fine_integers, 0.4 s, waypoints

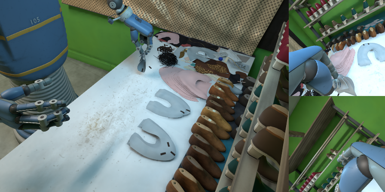R 624 -322 346, 42 91 2, 89 -42 20, 154, tips 26 -17 196, 37 167 199, 7 168 200, -22 168 194. L 612 329 176, 12 5 -99, -91 -40 -13, 0, tips 25 -70 195, 29 -96 198, 11 -72 101, -19 -68 90. Camera 1125 -634 916, -30 63 -72, 85 52 11
62378,-32225,34579,-14446,-11445,-16767,15360,2631,-1732,19637,3711,16702,19851,696,16783,19960,-2207,16840,19372,61223,32934,17623,-25377,16568,-1118,0,2539,-7014,19522,2948,-9613,19824,1130,-7161,10145,-1871,-6850,9014

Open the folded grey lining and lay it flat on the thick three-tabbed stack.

62378,-32216,34583,-14469,-11453,-16766,15360,2630,-1732,19637,3711,16701,19851,696,16783,19960,-2207,16840,19372,61999,31321,23888,-24084,17483,-1857,5,3023,-9426,18477,3342,-7124,18866,1126,-7104,10184,-1867,-6831,9010
